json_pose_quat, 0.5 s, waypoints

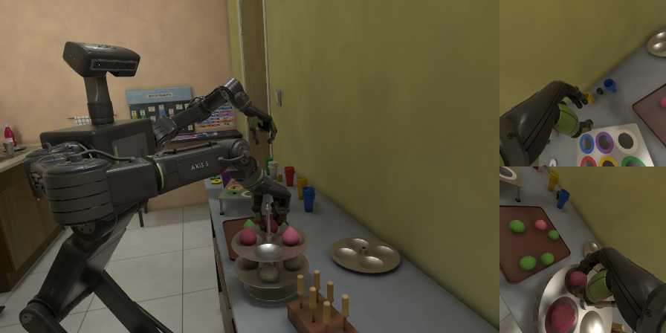R 512 -78 143, 0 0 -100, 64 77 0, 29, tips 16 24 124, 24 68 125, 7 69 125, -10 40 63, -21 39 57. L 420 358 272, 0 0 -100, -94 -34 0, 32, tips 15 -23 124, 24 -70 125, 6 -70 125, -10 -40 66, -22 -39 60. Base. Camera 645 -784 479, -23 94 -25, 97 22 -7
{"right": {"position": [0.512, -0.078, 0.143], "rotation": [0.000, 0.339, 0.941, 0.000], "gripper": 0.029, "thumb": [0.016, 0.024, 0.124], "index": [0.024, 0.068, 0.125], "middle": [0.007, 0.069, 0.125], "ring": [-0.010, 0.040, 0.063], "little": [-0.021, 0.039, 0.057]}, "left": {"position": [0.420, 0.358, 0.272], "rotation": [0.000, 0.817, -0.576, 0.003], "gripper": 0.032, "thumb": [0.015, -0.023, 0.124], "index": [0.024, -0.070, 0.125], "middle": [0.006, -0.070, 0.125], "ring": [-0.010, -0.040, 0.066], "little": [-0.022, -0.039, 0.060]}, "base": [0.000, 0.000, 0.000]}

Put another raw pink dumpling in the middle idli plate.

{"right": {"position": [0.511, -0.078, 0.140], "gripper": 0.041, "thumb": [0.016, 0.018, 0.124], "index": [0.024, 0.075, 0.125], "middle": [0.007, 0.075, 0.125], "ring": [-0.010, 0.041, 0.064]}}
